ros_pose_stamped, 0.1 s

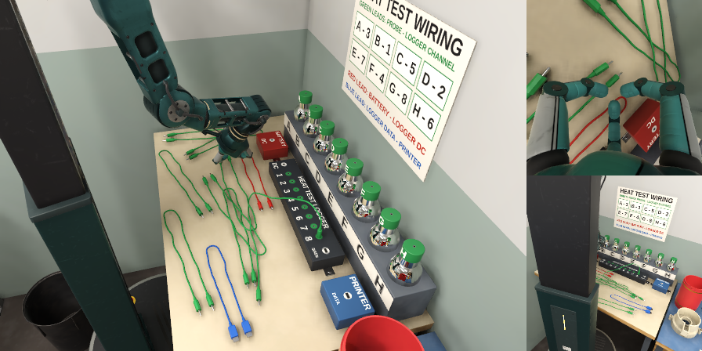R 357 155 40, 14 56 -82, 94 19 29, 21, tips 0 -19 136, 16 9 137, -16 9 136. Base. Camera -55 -745 797, 39 65 -65, 86 -51 1
pose: {position: {x: 0.3573, y: 0.1549, z: 0.0398}, orientation: {x: -0.572, y: -0.763, z: -0.279, w: 0.115}}
gripper: {position: 0.0206}
thumb: {thumb_x: 0.0000, thumb_y: -0.0187, thumb_z: 0.1364}
index: {index_x: 0.0160, index_y: 0.0093, index_z: 0.1368}
middle: {middle_x: -0.0161, middle_y: 0.0093, middle_z: 0.1364}
base: {forward: 0.0000, left: 0.0000, turn_left: 0.000}

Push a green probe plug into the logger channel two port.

pose: {position: {x: 0.3615, y: 0.1597, z: 0.0388}, orientation: {x: -0.558, y: -0.772, z: -0.297, w: 0.067}}
gripper: {position: 0.0203}
thumb: {thumb_x: 0.0000, thumb_y: -0.0190, thumb_z: 0.1364}
index: {index_x: 0.0163, index_y: 0.0092, index_z: 0.1371}
middle: {middle_x: -0.0157, middle_y: 0.0096, middle_z: 0.1363}
